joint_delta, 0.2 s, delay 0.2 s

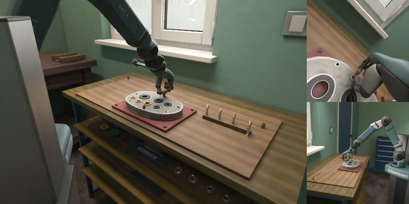R joints 60 21 115 7 0, 340 -464 62, 0 0 -100, 50 -87 0, 1, tips 18 34 106, 19 56 108, 6 44 65. Torso joints 552. Base. Camera -421 -224 385, 88 -22 -41, -24 -97 1

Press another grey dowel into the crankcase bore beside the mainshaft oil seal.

R500516506481500499t503522486i504480487m500500499 B500500500
